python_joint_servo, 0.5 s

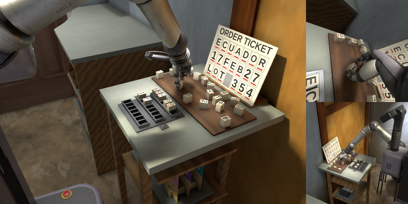R joints 122 8 20 90 38 -8 -83, 559 -17 836, 0 0 -100, 70 71 0, 22, tips 12 16 104, 13 64 106, 5 36 62, -8 34 55. Torso joints 731. Base. Camera 210 -701 1261, 28 78 -55, 93 -36 -2
arm.servo_j([2.122, 0.141, 0.346, 1.578, 0.655, -0.140, -1.442])
arm.gripper.move(0.022)
arm.move_thumb(0.012, 0.016, 0.104)
arm.move_index(0.013, 0.064, 0.106)
arm.move_middle(0.005, 0.036, 0.062)
arm.move_ring(-0.008, 0.034, 0.055)
torso.move(0.731)
base.move(0.000, 0.000, 0.000)

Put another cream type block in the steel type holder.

arm.servo_j([2.109, 0.148, 0.353, 1.575, 0.651, -0.131, -1.449])
arm.move_thumb(0.012, 0.015, 0.105)
arm.move_index(0.012, 0.063, 0.106)
arm.move_middle(0.005, 0.037, 0.062)
